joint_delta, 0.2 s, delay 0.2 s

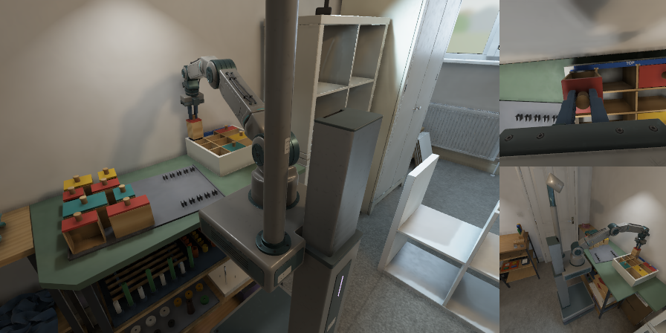R joints 12 57 1 45 1 69 -10, 770 -145 228, 15 -1 -99, -4 -100 0, 19. Torso joints 611. Base. Camera -382 501 617, 65 -59 -48, -68 -74 -2

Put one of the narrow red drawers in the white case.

R502514502512503476498481
